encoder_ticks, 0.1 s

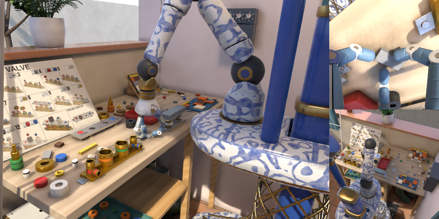R joints -4 31 29 130 -34 27 34, 361 172 792, 0 -1 -100, 89 46 0, 33, tips 0 -24 133, 21 12 133, -21 12 132. Torso joints 486. Base. Camera -123 893 1193, 47 -82 -32, -86 -50 3
2000,2400,2381,3523,1660,2357,2431,33,0,-24,133,21,12,133,-21,12,132,486,0,0,2048

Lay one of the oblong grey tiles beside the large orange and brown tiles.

1989,2410,2368,3523,1648,2344,2442,32,0,-24,133,21,12,133,-21,12,132,486,0,0,2048
